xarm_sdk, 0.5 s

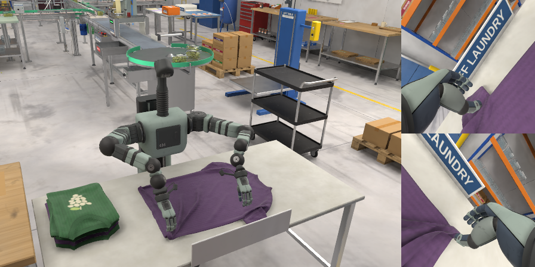R 606 -201 873, -1 -1 -100, 100 1 -1, 34, tips 13 16 104, 18 63 105, 4 63 105, -10 63 102. L 627 168 893, 11 -1 -99, -98 16 -11, 35, tips 12 -16 104, 18 -63 105, 4 -63 105, -10 -64 103. Base. Camera 1772 -692 1925, -79 43 -43, 47 88 2
right.set_servo_cartesian([605.9, -200.9, 873.4, -179.4, 0.4, 90.9])
right.set_gripper_position(355)
right.move_thumb(12.8, 16.4, 104.0)
right.move_index(17.7, 62.6, 105.2)
right.move_middle(3.5, 62.8, 105.1)
right.move_ring(-10.1, 63.0, 102.3)
left.set_servo_cartesian([626.9, 167.7, 893.2, -173.8, 0.4, -99.3])
left.set_gripper_position(364)
left.move_thumb(12.3, -15.7, 104.4)
left.move_index(17.7, -62.6, 105.3)
left.move_middle(3.6, -63.0, 105.0)
left.move_ring(-10.0, -63.6, 102.6)
base.move(0.0, 0.0, 0.0)

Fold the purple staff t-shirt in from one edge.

right.set_servo_cartesian([603.1, -188.7, 867.9, -179.7, 0.8, 91.4])
right.set_gripper_position(358)
right.move_thumb(13.0, 16.1, 104.0)
right.move_index(17.7, 62.9, 104.9)
right.move_middle(3.5, 62.3, 105.3)
right.move_ring(-10.1, 62.8, 102.3)
left.set_servo_cartesian([687.8, 235.0, 874.5, -176.0, 0.4, -90.7])
left.set_gripper_position(363)
left.move_thumb(12.1, -15.6, 104.4)
left.move_index(17.7, -62.6, 104.5)
left.move_middle(3.5, -63.8, 105.1)
left.move_ring(-10.0, -63.4, 102.6)
